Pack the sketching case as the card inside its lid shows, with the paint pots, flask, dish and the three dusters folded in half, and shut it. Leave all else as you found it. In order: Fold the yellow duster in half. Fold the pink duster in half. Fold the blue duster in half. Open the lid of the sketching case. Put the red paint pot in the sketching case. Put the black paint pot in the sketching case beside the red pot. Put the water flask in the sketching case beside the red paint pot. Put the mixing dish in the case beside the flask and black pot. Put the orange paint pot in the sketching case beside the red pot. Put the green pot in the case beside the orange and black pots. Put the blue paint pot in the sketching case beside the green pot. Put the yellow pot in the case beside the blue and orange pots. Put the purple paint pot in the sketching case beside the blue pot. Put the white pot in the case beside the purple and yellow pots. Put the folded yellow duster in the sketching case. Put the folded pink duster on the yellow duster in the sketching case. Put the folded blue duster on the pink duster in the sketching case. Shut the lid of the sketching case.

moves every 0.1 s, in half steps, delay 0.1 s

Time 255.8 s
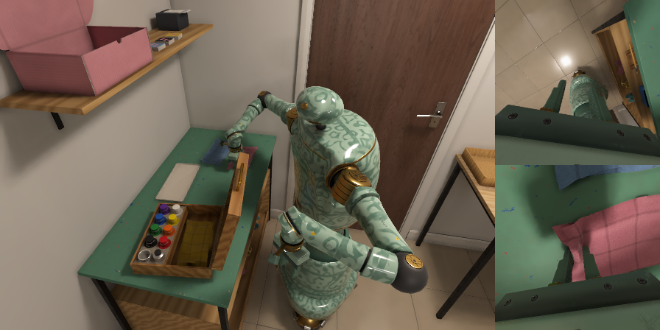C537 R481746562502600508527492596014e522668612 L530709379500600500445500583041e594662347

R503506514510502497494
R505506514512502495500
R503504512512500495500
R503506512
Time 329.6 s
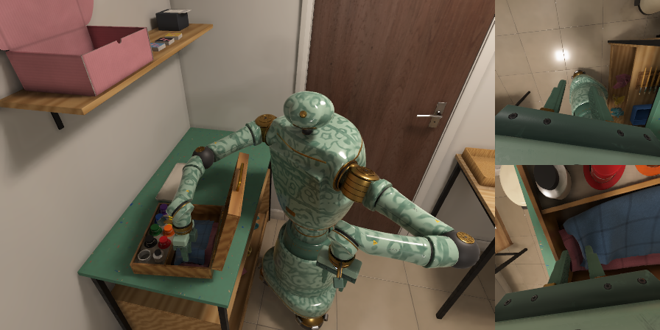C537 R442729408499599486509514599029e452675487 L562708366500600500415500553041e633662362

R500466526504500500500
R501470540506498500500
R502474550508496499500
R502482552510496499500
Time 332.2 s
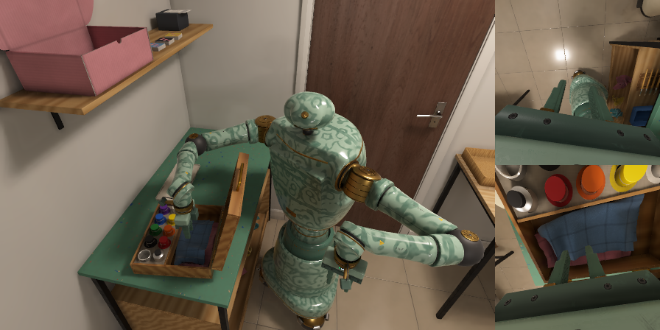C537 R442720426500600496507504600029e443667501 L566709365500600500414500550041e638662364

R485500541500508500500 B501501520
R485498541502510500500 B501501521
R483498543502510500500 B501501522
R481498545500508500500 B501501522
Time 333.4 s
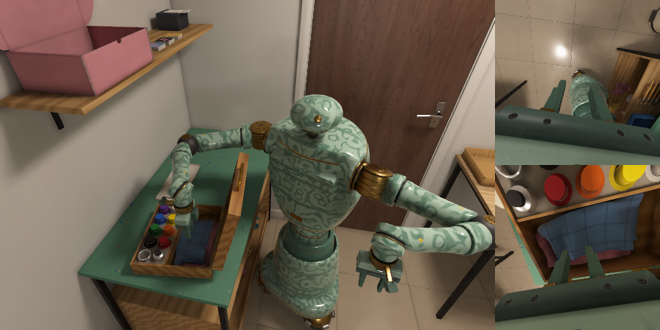C537 R442720426500600497507503600029e435667500 L590708364500600500406500533041e660662377

R488500527500506500500 B501501514
R491498521500504500500 B501501511
R495498516 B500500508
R495498512500502500500 B500500506
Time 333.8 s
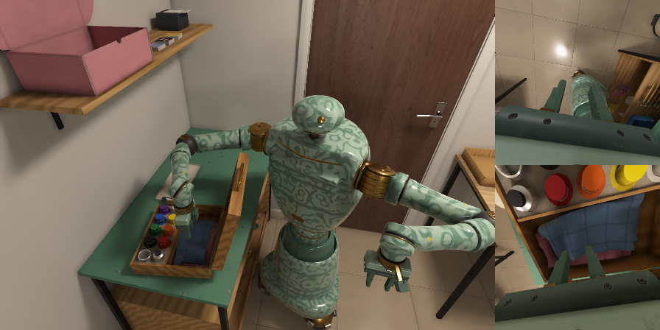C537 R442720426500600496507504600029e434668500 L595709364500600500404500529041e665662380

hold
hold
hold
hold
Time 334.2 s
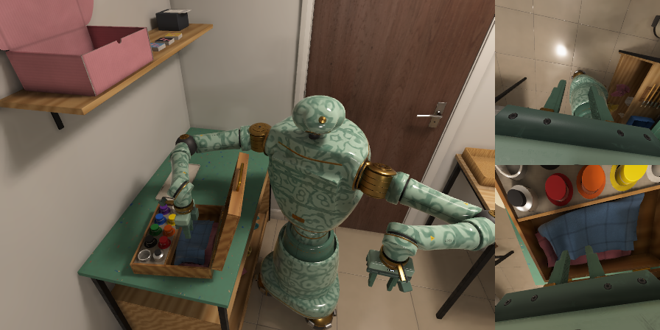C537 R442720426500600496506504600029e434667500 L596709364500600500404500528041e666662381

R500486504500494500500
R503474508500486500500
R503462514502478500500
R503452516504472500500
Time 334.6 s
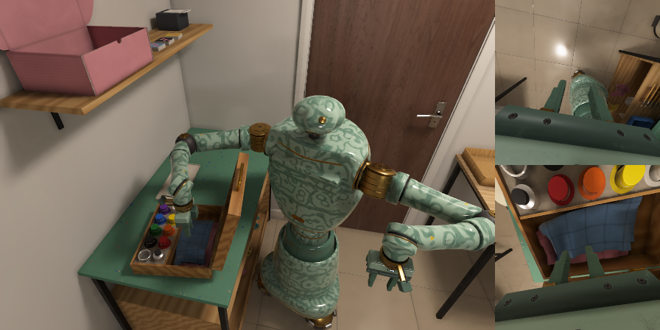C537 R442717426500600496502504600029e434666501 L596708364500600500404500528041e666662381

R503448516502470500500
R503448516502470500500
R503446516502470500500
R505446516504470500497
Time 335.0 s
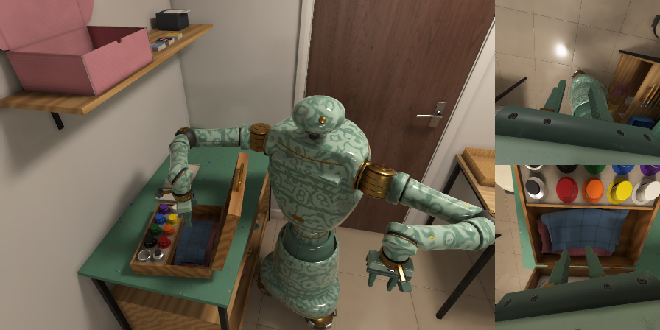C537 R442706430500600498480502598029e433660503 L596708364500600500404500528041e666662381

R507450514504470500500
R509448511502470500500
R511446509500470500500
R515444507500470500500
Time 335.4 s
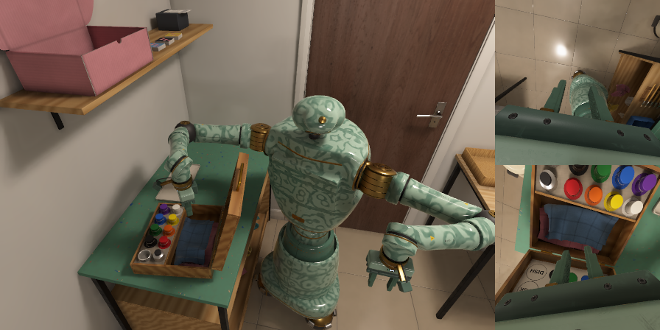C537 R444695433500600500458500591026e434653504 L596708364500600500404500528041e666662381

R516442505502470500500
R518444505502470500500
R520444505500470498500
R520444505500472498500
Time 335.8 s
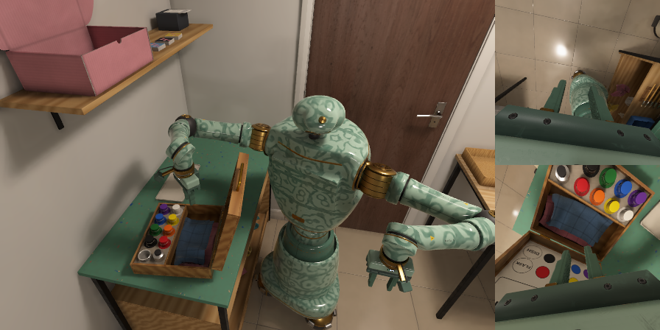C537 R447683434500600500438500578026e435646503 L596708364500600500404500528041e666662381

R520444505500472500500
R520444503500470500500
R522444502500470500500
R526446502500470500497
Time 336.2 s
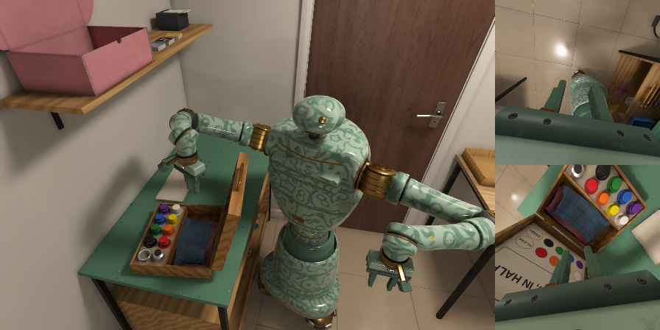C537 R452671435500600500422500563026e437638503 L596708364500600500404500528041e666662381

R530446502500472500497
R534446502500472498500
R540448499500474498500
R544448499500474500500
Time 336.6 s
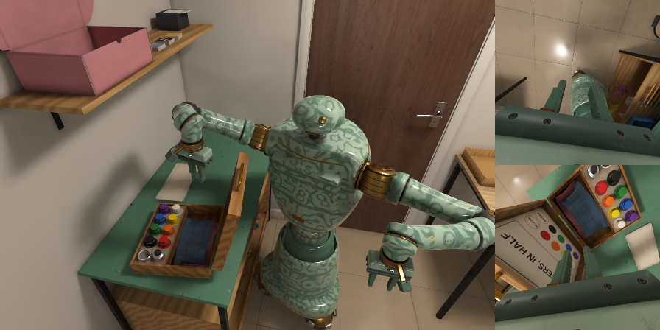C537 R458659435500600500410500544023e441630501 L596708364500600500404500528041e666662381

R548450499500474500500
R550454498500474500500
R552462496500476500500
R556472496500480500500
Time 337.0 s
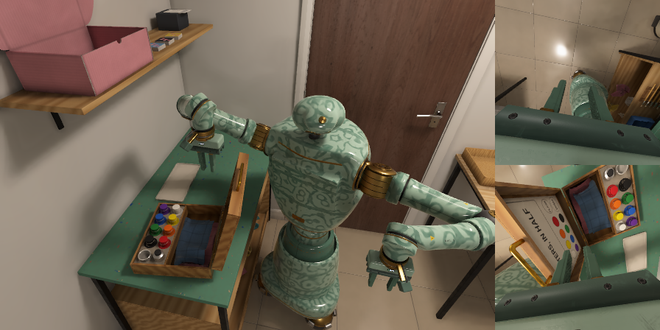C537 R468648435500600500403500525023e445623497 L596708364500600500404500528041e666662381

R560482496500484500500
R564492495500490498500
R566498495500492498500
R564502495500492500500
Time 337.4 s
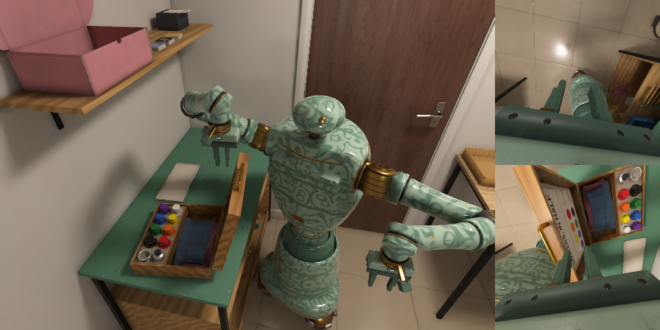C537 R481644434500600500401500513023e449619492 L596708364500600500404500528041e666662381

R554502496500494500500
R538502497500496498500
R518502499
hold
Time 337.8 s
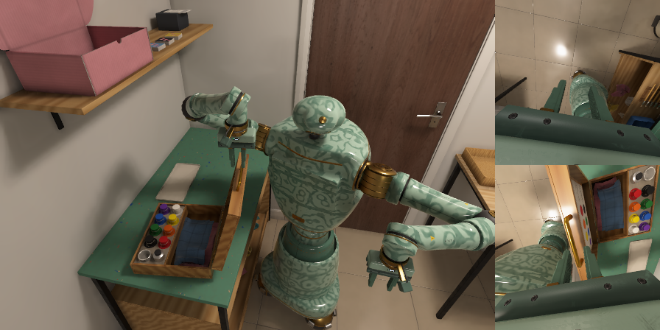C537 R493645433500600500400500509023e451618485 L596708364500600500404500528041e666662381

hold
hold
hold
R500504500
R502508500
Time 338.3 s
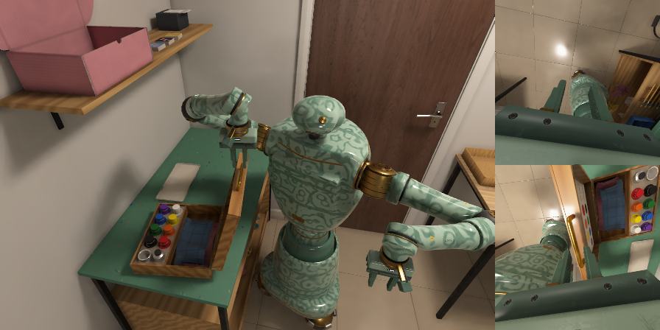C537 R493645433500600500400500508023e451619485 L596708364500600500404500528041e666662381

R502510502500498500500
R502510502
R502510500
R502510500
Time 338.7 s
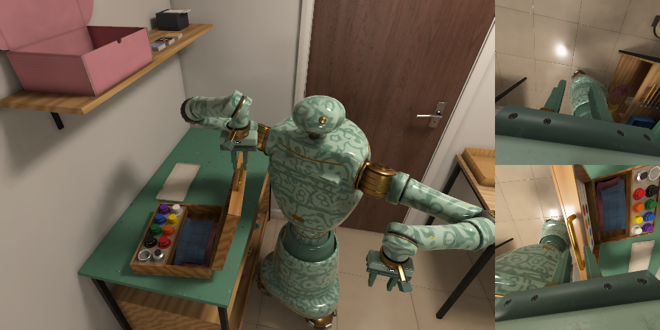C537 R493647433500600500400500507023e450620484 L596708364500600500404500528041e666662381

R502510502
R500510502
R500510500
R500512500
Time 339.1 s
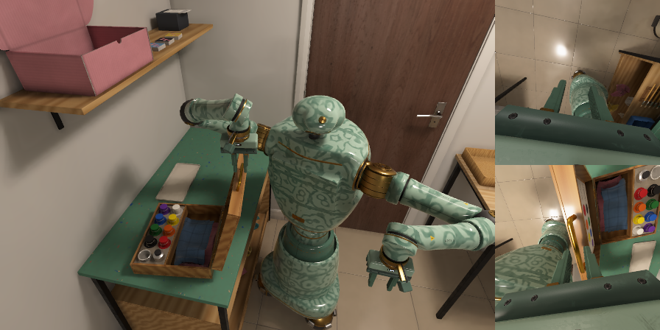C537 R494650433500600500400500507023e449622484 L596708364500600500404500528041e666662381

R502512500
R502510502
R500510502
R500510502
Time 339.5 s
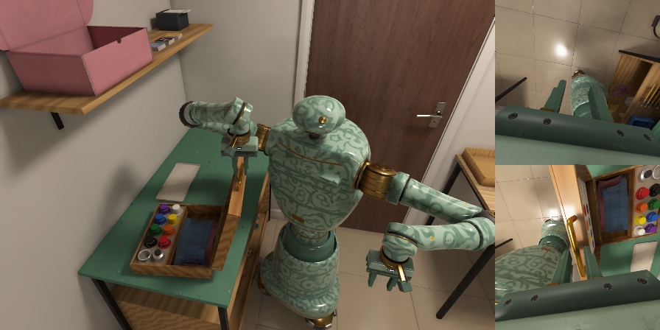C537 R494652433500600500400500508023e448623483 L596708364500600500404500528041e666662381

R500510500
R500510500
R500510502500500502500
R500508502
